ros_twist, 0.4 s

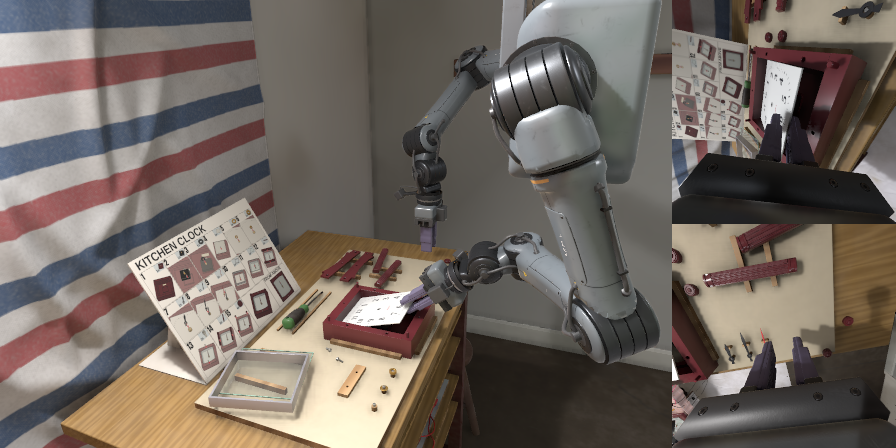R 325 -270 116, 0 0 -100, -3 -100 0, 26. L 294 2 92, 78 -1 -62, -62 0 -78, 13. Base. Camera -9 960 697, 41 -83 -37, -90 -42 -6

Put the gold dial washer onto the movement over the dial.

right_twist: {linear: {x: 0.000, y: 0.000, z: 0.000}, angular: {x: 0.00, y: 0.00, z: 0.00}}
right_gripper: {position: 0.026}
left_twist: {linear: {x: -0.019, y: -0.001, z: -0.022}, angular: {x: 0.00, y: 0.11, z: 0.00}}
left_gripper: {position: 0.013}
cmd_vel: {linear: {x: 0.000, y: 0.000}, angular: {z: 0.000}}
